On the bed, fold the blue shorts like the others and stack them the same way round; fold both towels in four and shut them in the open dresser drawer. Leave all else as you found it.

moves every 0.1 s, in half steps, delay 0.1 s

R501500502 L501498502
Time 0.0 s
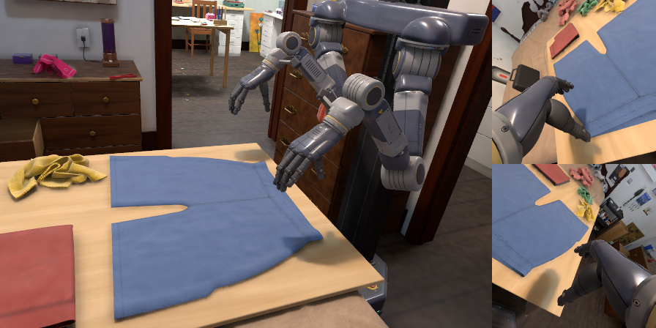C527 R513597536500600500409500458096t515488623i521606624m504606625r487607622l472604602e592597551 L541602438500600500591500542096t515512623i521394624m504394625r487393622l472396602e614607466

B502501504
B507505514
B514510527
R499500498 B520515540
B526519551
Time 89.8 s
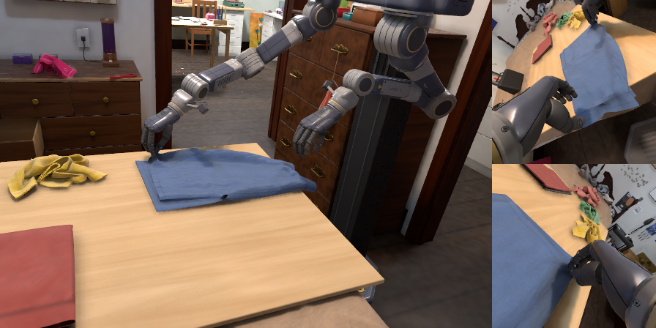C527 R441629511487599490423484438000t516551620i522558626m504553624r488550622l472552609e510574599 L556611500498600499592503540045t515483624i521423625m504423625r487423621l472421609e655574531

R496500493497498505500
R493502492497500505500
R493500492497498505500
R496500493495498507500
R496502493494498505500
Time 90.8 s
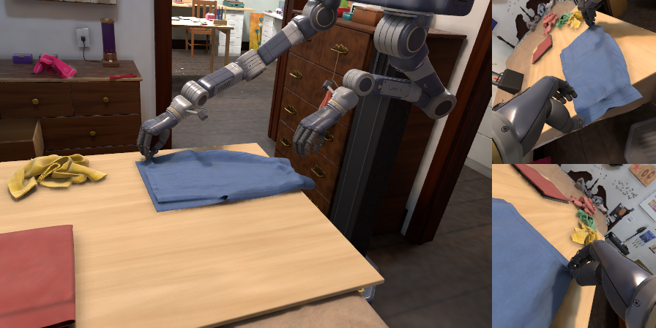C527 R438631507479596483427473438000t516551620i522558626m504553624r488550622l472552609e511575596 L556611500498600499592503540045t515483624i521423625m504423625r487423621l472421609e655574531

R499508498i498479491m501493497
R500504497t502514493i498483493m501495498r500502500l500501500
Rt499498500i497493497m501501500r500506500l500506500
R500498500t497486504i497500499m500505501r500508500l500507500
Rt498484504i498501499m500506501
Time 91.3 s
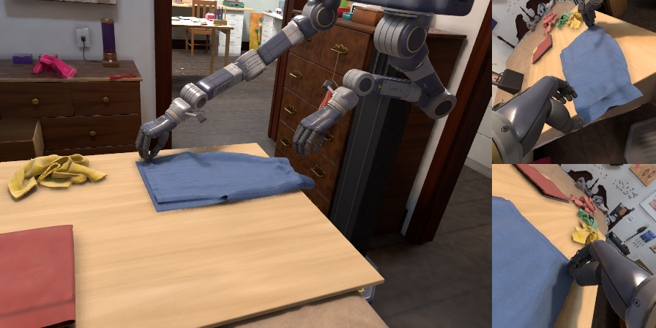C527 R437633506479596482427473438000t517549620i522558626m504553624r488554622l472556609e511575595 L556611500498600499592503540045t515483624i521423625m504423625r487423621l472421609e655574531

Rt497483504m500506501l500504500
Ri500504500m500505500r500504500l500504500
Rt500497500m500502500
R500498500t501498500i500504500m500503500r500504500l500505500
Rr500503500
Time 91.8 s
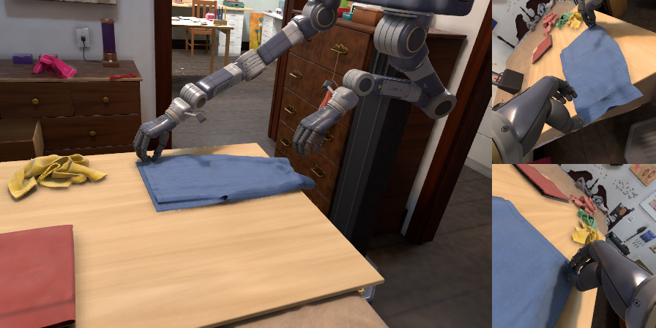C527 R437633506479596483427473438014t515532624i521561625m504561625r488561622l472563609e511575595 L556611500498600499592503540045t515483624i521423625m504423625r487423621l472421609e655574531

R502496499t500496500i500504500m500504500r500504500l500505500
R503496500
R501494502t500496500i500504500m500504500r500504500l500503500
R503486503t500496500i500504500m500504500r500504500l500504500
R505474506t500496500i500504500m500504500r500504500
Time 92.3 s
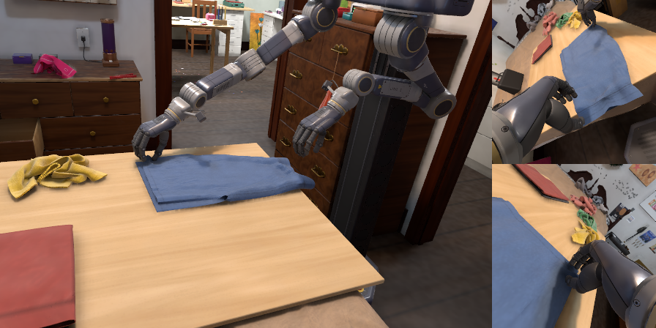C527 R437631506479596482427473438025t515527624i521567625m504567625r488568622l472570609e510574595 L556611500498600499592503540045t515483624i521423625m504423625r487423621l472421609e655574531

R507462508t500495500i500505500m500505500r500505500l500505500
R509456508t500496500e494496524
R512456511t500495500i500505500m500505500r500505500l500505500e493496525
R513460512t500496500e498500525
R514464517498498501500t500496500i500503500m500503500r500503500l500503500e502504527
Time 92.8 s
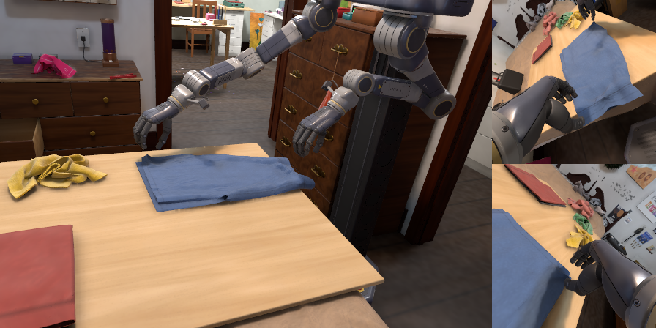C527 R439620509479596482427473438039t515520624i521574625m504574625r488575622l472576609e509574602 L556611500498600499592503540045t515483624i521423625m504423625r487423621l472421609e655575531

R520470523t500497500i500502500m500503500r500502500l500503500e508508533
R526474530498498501500m500502500r500502500e513512539
R530474535498498501500t500498500i500502500m500502500r500502500
R535474541498496501500
R539476545t500498500i500502500m500502500r500502500l500502500
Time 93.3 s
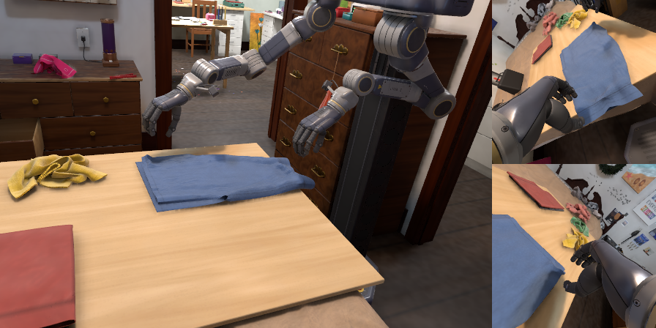C527 R446613517478595480429470437045t514517624i521577625m504577625r488577622l472579609e514578613 L556611500498600499592503540045t515483624i521423625m504423625r487423621l472421609e655575531

R542478551500498500500m500501500
R544480554500498500500t501498500i500502500m500502500r500502500l501502500
R547480557498496501500m500501500e543518553
R546482553e543516550
R529490533t500499500
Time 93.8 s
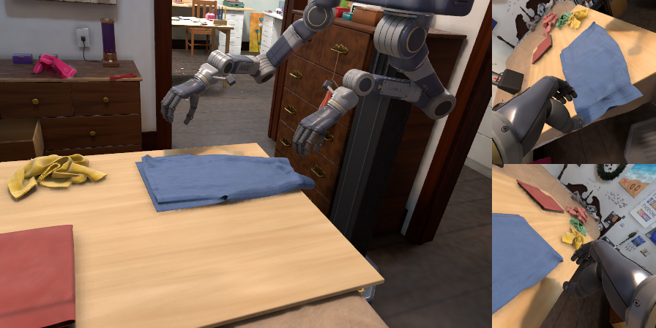C527 R458607532477595479430469435049t515515624i521579625m504579625r488580622l473582609e525584627 L556611500498600499592503540045t515483624i521423625m504423625r487423621l472421609e655574531

hold
hold
R502500499
Li500499500m500499500r500499500l500499500
L505500503501502504500
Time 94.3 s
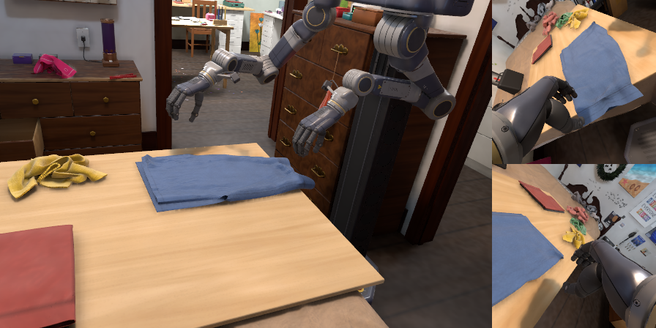C527 R459607533478595479430469435050t515514624i521579625m504579625r488580622l473582609e526585628 L556611500498600499592503540045t515483624i521423625m504423625r487423621l472421609e655575531

R501498502 L505502506502504509500t500501500i500499500m500499500r500499500
L505502506500504513500m500499500r500499500
L505504506502504514500t500502500i500498500m500498500r500498500l500498500
L507504508503504516500
L507506508504506517500t500503500i500498500m500498500r500498500l500498500
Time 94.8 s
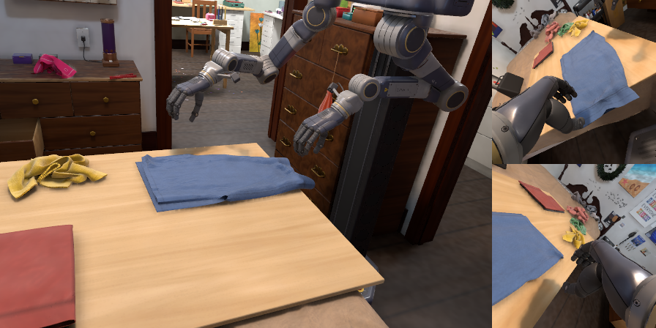C527 R459607534478595479430469435050t515514624i521579625m504579625r488580622l473582609e526585628 L556612502488599501592511537048t515485624i521421625m504421625r487421621l472419609e661567530

L508508509503506519500
L508508509501506520500t500503500i500498500m500498500r500498500l500498500
L508510509503508521500i500498500r500498500
L506512510504508523500t501503500i500497500m500497500r500497500l500497500
L508514509505508524500
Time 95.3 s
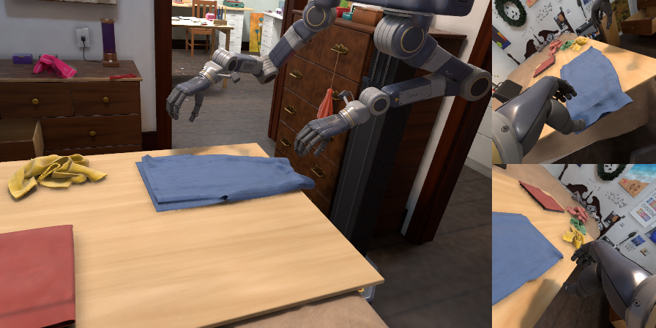C527 R459607534478595479430469435050t515514624i521579625m504579625r488580622l473582609e526585628 L557615505468594506591529531055t515488624i521418625m504418625r487418621l472415609e672554520

L505516509504508526500t500503500i500497500m500497500r500497500l500497500
L505516509504508526500
L506518510505508527500t500503500i500497500m500497500r500497500l500498500
L506520510505510527500e500508463
L502520509505510527500t500503500i500497500m500497500r500497500l500498499e494520468
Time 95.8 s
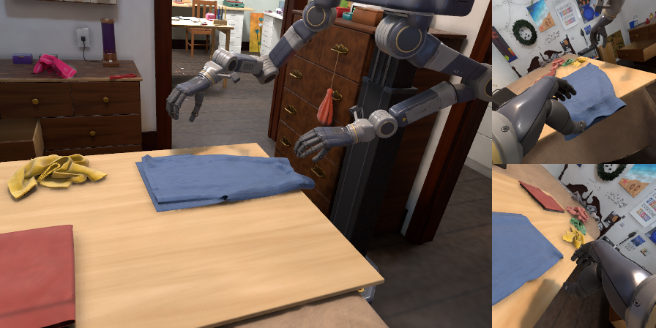C527 R459607534478595479430469435050t515514624i521579625m504579625r488580622l473582609e526585628 L558620507446583514583550525063t515492624i521414625m504414625r487414621l472411609e674553507

L502520509506510529500
L502522509504508529500t500503500i500497500m500497500r500497500l500497499
L502524509502508527500
L499524508503506524500
L499530508499504520500
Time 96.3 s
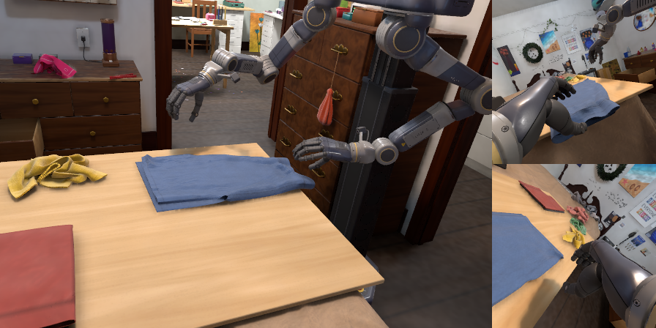C527 R459607534478595479430469435050t515514624i521579625m504579625r488580622l473582609e526585628 L557625510428566521569569522069t515495624i521411625m504411625r487410621l472409608e670562501

L498534510496502517500
L497536508496500514500
L498536507495500512500
L497532505495500512500
L495524504498500513500
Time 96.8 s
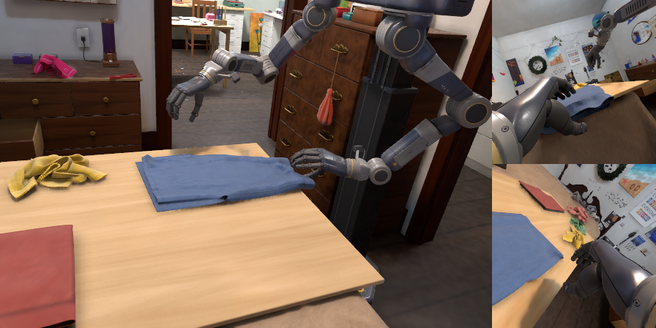C527 R459607534478595479430469435050t515514624i521579625m504579625r488580622l473582609e526585628 L555635512419556519559579518070t515496624i521411625m504411625r487410621l472408608e663572503

L497514503498500510500
L496506501497500505500
L492502499
L486500496
L483500496
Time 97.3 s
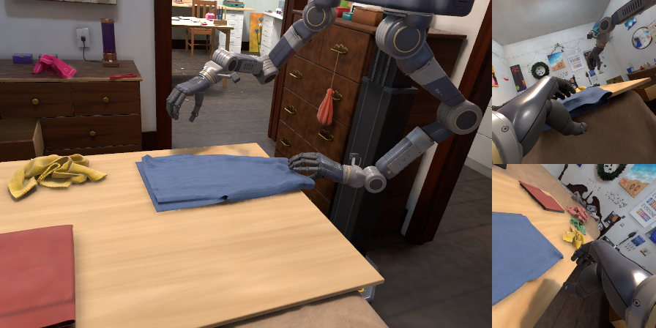C527 R459607534478595479430469435050t515514624i521579625m504579625r488580622l473582609e526585628 L553637511417552518555582517070t515496624i521411625m504411625r487410621l472408608e660576503

L485500495
L485498495
L488498495
L495498497
L499500498
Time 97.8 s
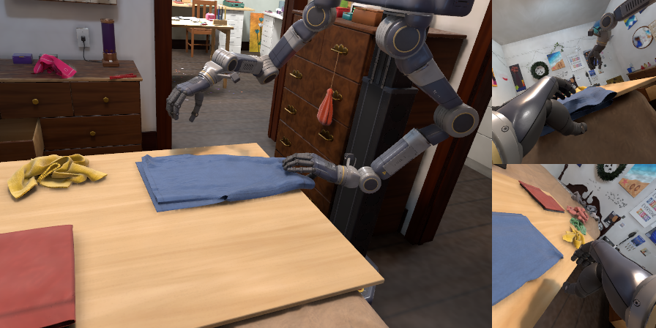C527 R459607534478595479430469435050t515514624i521579625m504579625r488580622l473582609e526585628 L549637510417552519555582517070t515496624i521411625m504411625r487410621l472408608e658578503

hold
L501500502501500502500
hold
hold
L495500497
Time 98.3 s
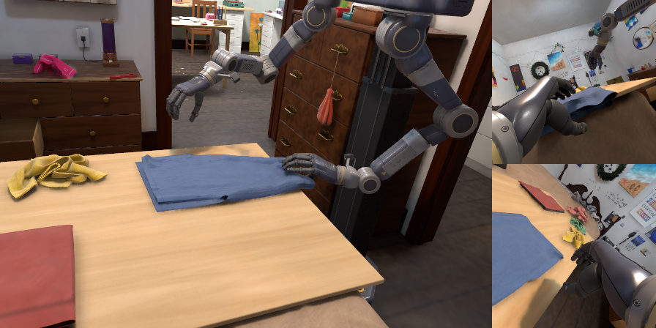C527 R459607534478595479430469435050t515514624i521579625m504579625r488580622l473582609e526585628 L549637510417552519555582517070t515496624i521411625m504411625r487410621l472408608e658579503

L488500492
L485500492
L486502493
L490502495
L495500497497500500500
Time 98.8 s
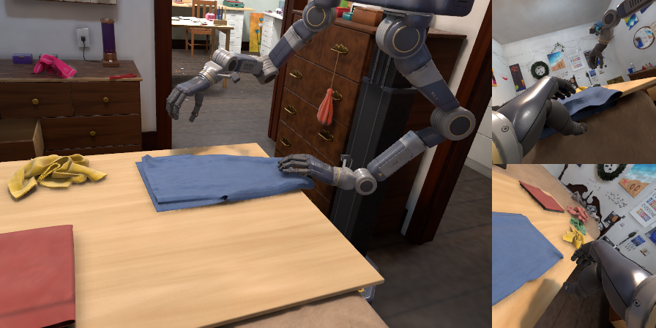C527 R459607534478595479430469435050t515514624i521579625m504579625r488580622l473582609e526585628 L545637508417552519555582517070t515496624i521411625m504411625r487410621l472408608e656581502

hold
L500498500500500500500
Lt500497500i500503500m500503500r500503500l500503501
Lt500492500m500502500r500506500l500506501
L503500500t500497500m500502500r500503500l500502501
Lm500501500
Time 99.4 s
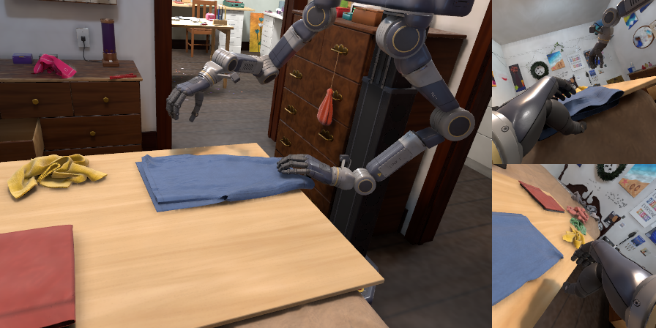C527 R459607534478595479430469435050t515514624i521579625m504579625r488580622l473582609e526585628 L545637508417552519555582517062t515491624i521413625m504413625r487414621l472413610e656581502

Lt500502500
Lt500499500i500503500m500503500r500502500l500502500
Lt500494500m500501500r500505500l500506500
Lt500498500m500502500r500501500l500502500
L503498500
Lt500499500i500503500m500504500r500501500l500501500
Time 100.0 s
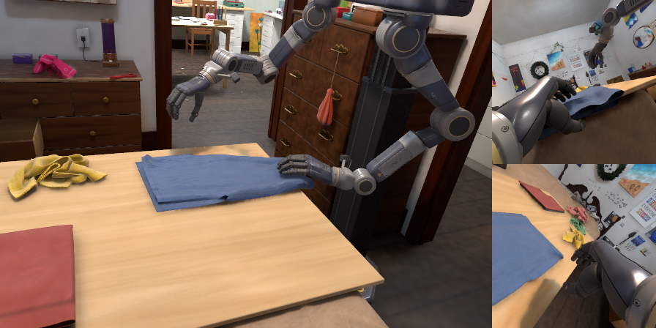C527 R459607534478595479430469435050t515514624i521579625m504579625r488580622l473582609e526585628 L545637508417552519555582517058t515489624i521416625m504415625r487416621l472414609e656581502

Lt500494500m500501500r500505500l500505500
L504498502t500497500i500503500m500503500r500503500l500502500
Lt500495500i500503500r500505500l500504500
L504498502t501486498i500508499m500505499r500505500l500504500
L505498503t500498500i500504500m500505500r500503500l500503500
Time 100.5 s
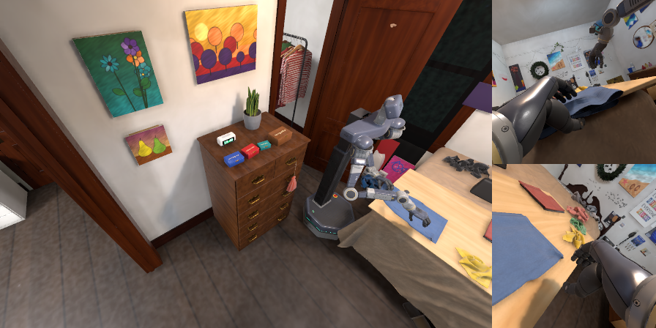C544 R798808432526595483580469448050t515514624i521579625m504579625r488580622l473582609e690785474 L802837522502552415471582549045t515481624i521422625m504420625r487422621l472420610e781781631

L496498506t500493500i500505500r500504500l500504500
Lt499503501i500501501r500502500l500502500
L498498505t500497500i500502500m500501500r500505500l500505500
L496498506t501486497i500508498m500505499r500505500l500505500
Lt500497500i500505500m500505500
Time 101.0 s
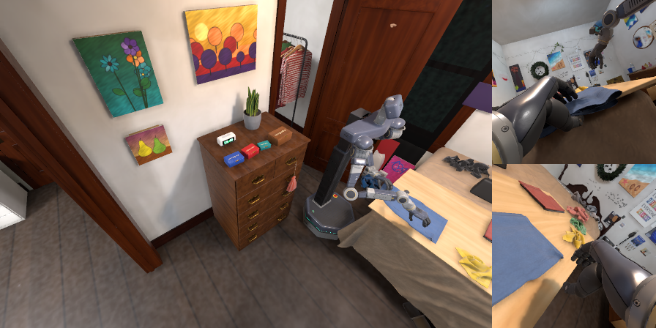C544 R798808432526595483580469448050t515514624i521579625m504579625r488580622l473582609e690785474 L801837523502552415471582549032t516474624i521429625m504425625r487428621l472426610e781780632

L497498504m500504500
L496498504t499503502i500502501m500504501r500503500l500503500
L496498504m500504500
L496498504t500496500i500505500m500505500r500505500l500505500
L498498505m500505500
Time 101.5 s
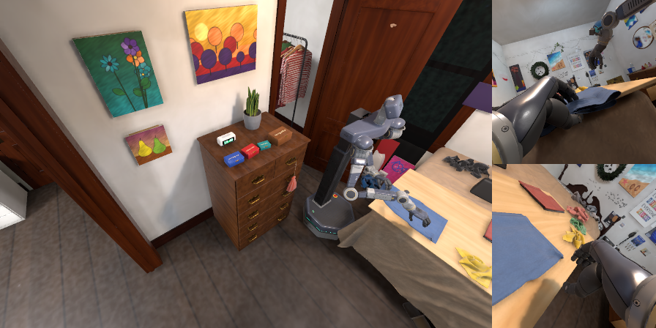C544 R798808432526595483580469448050t515514624i521579625m504579625r488580622l473582609e690785474 L800837524502552415471582549025t515473625i521434626m504432625r487433621l472431610e780779632

L498498505t501489497i500506498m500502499r500505500l500505500
Lt502476492i499512496m500505498r500505500l500505500
L497500504t504466485i499518494m500508497
L497500504i499516494
Li500516494m500506498r500502500l500502500
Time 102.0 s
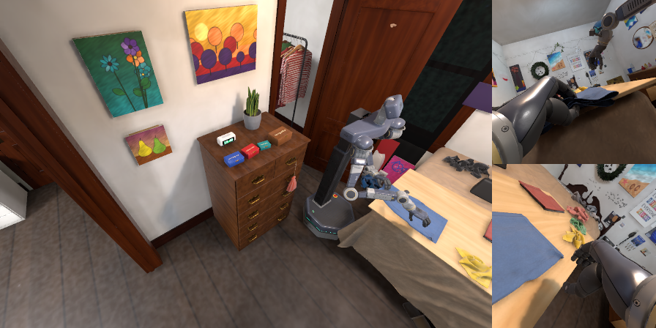C544 R798808432526595483580469448050t515514624i521579625m504579625r488580622l473582609e690785474 L800837524502552415471582549002t515456620i520439624m504439624r487439622l472438610e780779633

L497498504t504478489i500517494m500506498r500503500l500502500
Lt504477488i499518493m501507497l500503500
Lm501507498r500503500
Lt504477488i499519493m500508498r500503500l500502500
Li500520493
Lt504476487m500508497l500501500
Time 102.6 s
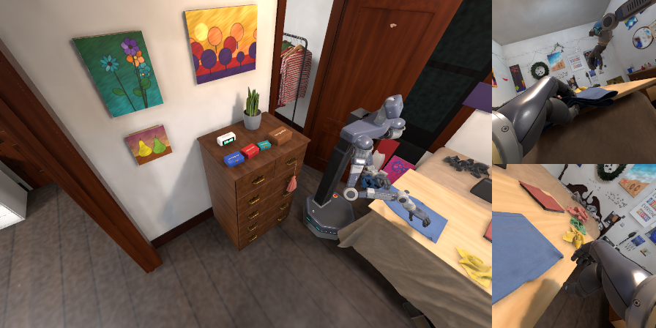C544 R798808432526595483580469448050t515514624i521579625m504579625r488580622l473582609e690785474 L800836524502552415471582549001t515456621i521440625m504440624r487442622l472441610e780779633

Lt504475487i499520492r501503499l500502500
Li499520492m501508497
Lr500503499
Lt504474486
Li498521491m500509496r500504499
Ll500501499
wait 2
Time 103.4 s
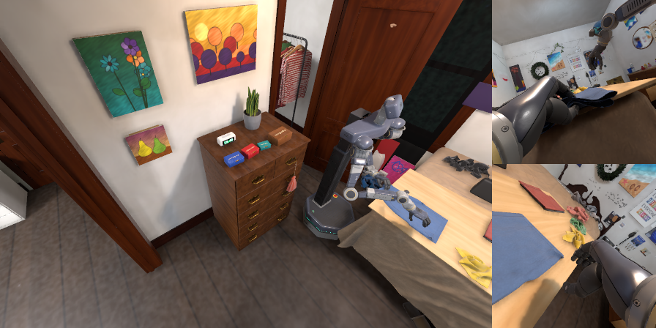C544 R798808432526595483580469448050t515514624i521579625m504579625r488580622l473582609e690785474 L800836524502552415471582549001t514456621i517439625m503441625r487443622l472444609e780779633

hold
L499492503501500502500
L499480503504500503500
L500470500504500503500
L501464497504500504500
L502462499506500504500
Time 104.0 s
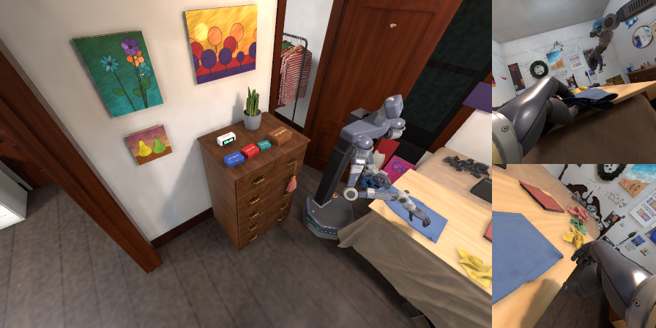C544 R798808432526595483580469448050t515514624i521579625m504579625r488580622l473582609e690785474 L800833524501554416470580551001t513456621i517439625m503441625r487445622l472444609e780776635

L502464499506500504500
L500468500504498503500
L500476500503498501500
L501486502501500502500
hold
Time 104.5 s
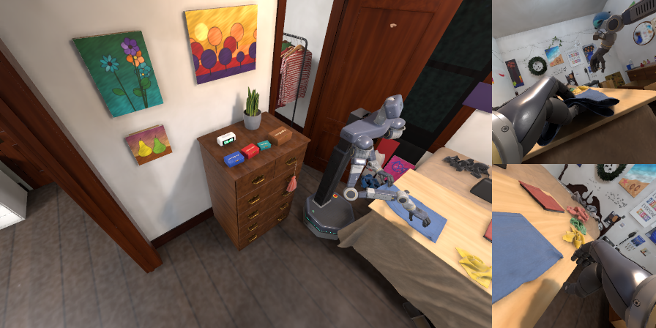C544 R798808432526595483580469448050t515514624i521579625m504579625r488580622l473582609e690785474 L800824524500558419467577555001t513456621i517440625m503441624r487445622l472444609e780770640

L499498503500500500500
hold
hold
L501490497501500502500
L504478496504500503500
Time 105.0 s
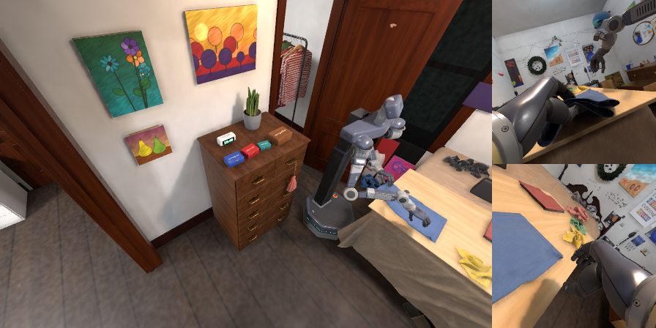C544 R798808432526595483580469448050t515514624i521579625m504579625r488580622l473582609e690785474 L801823523499559419467576556001t513456621i517440625m503441624r487446622l472444609e780770640

L506470495506500504500
L507464492509500504500
L508458489509500504500
L508456489509498504500
L508454489510498506500
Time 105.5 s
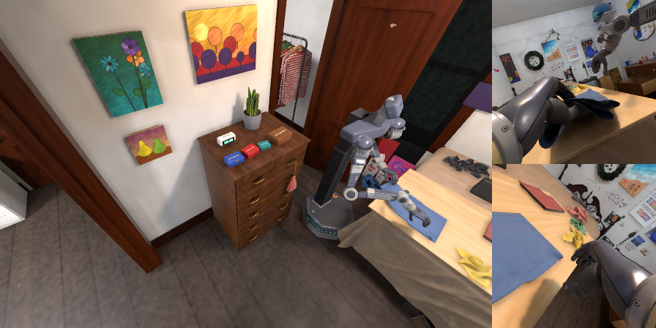C544 R798808432526595483580469448050t515514624i521579625m504579625r488580622l473582609e690785474 L803814521497565424463570561001t513456621i517440625m503441624r487446622l472444609e782766643

L508454489510500506500t506473486
L508458489509500504500
L509462491507500505500
L507468492506500504500
L504474496504498503500i503522492
